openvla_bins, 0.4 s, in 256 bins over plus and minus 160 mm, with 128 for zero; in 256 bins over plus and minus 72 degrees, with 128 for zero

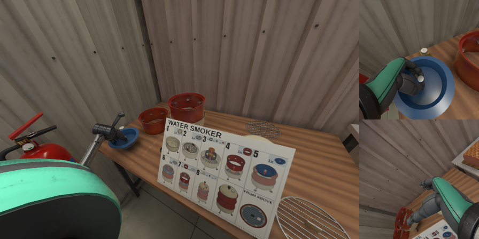R 319 -95 161, -51 -29 81, 86 -21 46, 96, tips 15 -12 123, 21 106 124, 4 106 125, -13 107 122, -28 104 102. L -332 112 718, 33 54 78, 81 25 -53, 14, tips 15 -31 124, 23 -60 125, 6 -60 125, -10 -41 57, -22 -41 52. Base. Head 35 26. Camera 526, -10 -82 -56

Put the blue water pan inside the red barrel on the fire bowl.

128 128 128 128 128 128 255 128 128 128 128 128 128 128 128 128 128 128 128 128 128 128 126 101 110 129 134 133 0 128 128 128 128 128 128 128 128 128 128 127 127 128 127 127 128 128 128 128 128
